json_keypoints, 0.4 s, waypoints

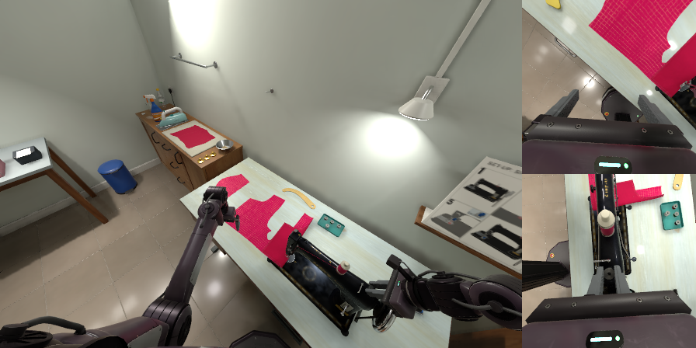R 323 -322 1031, 25 32 -92, 79 -61 1, 18. L 523 211 965, 0 0 -100, 0 -100 0, 110. Base. Camera 136 7 1661, 73 8 -68, 11 -99 0
{"right": {"points": [293.2, -359.3, 1140.5, 308.1, -309.9, 1030.6, 338.4, -333.2, 1030.8]}, "left": {"points": [523.2, 211.2, 1085.2, 523.0, 146.3, 965.1, 523.0, 276.3, 965.3]}, "base": [0.0, 0.0, 0.000]}

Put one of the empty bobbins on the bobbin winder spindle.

{"right": {"points": [294.0, -358.7, 1136.7, 315.4, -314.5, 1026.7, 331.6, -327.0, 1026.8]}, "left": {"points": [523.8, 211.1, 1084.9, 523.7, 146.3, 964.9, 523.7, 276.3, 965.0]}, "base": [-0.1, -0.1, 0.000]}
